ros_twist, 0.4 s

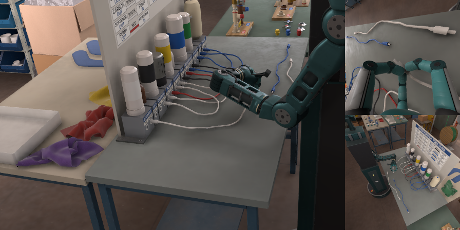R -257 -299 52, -57 27 -78, 69 -35 -63, 7, tips 0 -5 129, 13 8 136, -12 7 137. Base. Camera 1211 -18 850, -79 -35 -50, -33 94 -12

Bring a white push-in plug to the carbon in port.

twist: {linear: {x: 0.031, y: -0.156, z: 0.000}, angular: {x: 0.03, y: 0.24, z: 0.95}}
gripper: {position: 0.000}
thumb: {thumb_x: 0.000, thumb_y: 0.000, thumb_z: 0.000}
index: {index_x: 0.000, index_y: -0.003, index_z: -0.002}
middle: {middle_x: 0.000, middle_y: -0.002, middle_z: -0.003}
cmd_vel: {linear: {x: 0.000, y: 0.000}, angular: {z: 0.000}}
